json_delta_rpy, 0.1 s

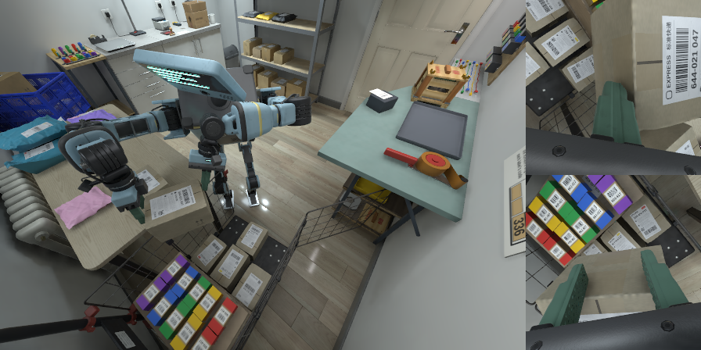R 606 -279 977, 18 -2 -98, -96 -24 -17, 54. L 546 -90 978, 38 -33 -86, -5 -94 33, 0. Base. Camera 954 39 1490, -63 12 -77, 20 98 -2

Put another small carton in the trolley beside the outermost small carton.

{"base": {"forward": 0.0, "left": -0.3, "turn_left": 0.6}}
